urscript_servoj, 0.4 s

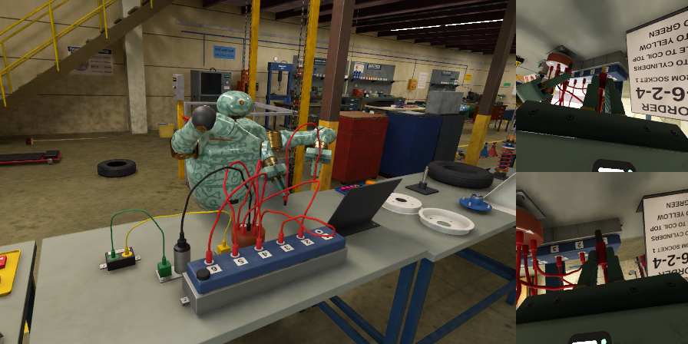R joints 139 3 -114 113 88 -77 132, 525 51 175, 70 13 -70, -17 99 0, 15. L joints 125 80 -95 131 115 -64 26, 485 233 220, 49 -51 -71, 71 70 -1, 11. Torso joints 210. Base. Camera 1450 -621 627, -82 48 -31, 49 87 6
servoj([2.4246, 0.0555, -1.9973, 1.9746, 1.5328, -1.3460, 2.3014]) # right
rq_move(219) # right
servoj([2.1823, 1.3938, -1.6539, 2.2933, 2.0041, -1.1190, 0.4508]) # left
rq_move(229) # left
set_torso([0.210])
set_base([0.000, 0.000, 0.0000])

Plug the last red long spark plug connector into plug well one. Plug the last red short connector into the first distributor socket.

servoj([2.4236, 0.0536, -1.9971, 1.9720, 1.5331, -1.3458, 2.3001]) # right
rq_move(255) # right
servoj([2.1813, 1.3953, -1.6544, 2.2922, 2.0040, -1.1182, 0.4477]) # left
rq_move(255) # left
set_base([0.004, 0.009, -0.0018])
